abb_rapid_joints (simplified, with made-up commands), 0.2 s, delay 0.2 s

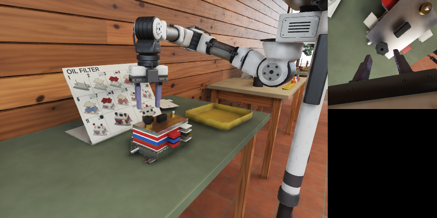R joints 4 107 -83 109 108 -91 135, 521 365 171, 0 0 -100, -50 -87 0, 51. Torso joints 591. Base. Camera 96 832 346, 59 -76 -29, -79 -62 2
MoveAbsJ [4.3,106.9,-83.4,108.8,107.9,-90.6,135.4], v10, fine, tool0;
g_MoveTo 50.5;
Set_torso [590.9];
Set_base [0.0,0.0,0.0];

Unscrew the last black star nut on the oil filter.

MoveAbsJ [4.6,103.8,-86.6,110.5,104.2,-87.9,136.4], v150, fine, tool0;
Set_base [0.0,0.1,0.0];
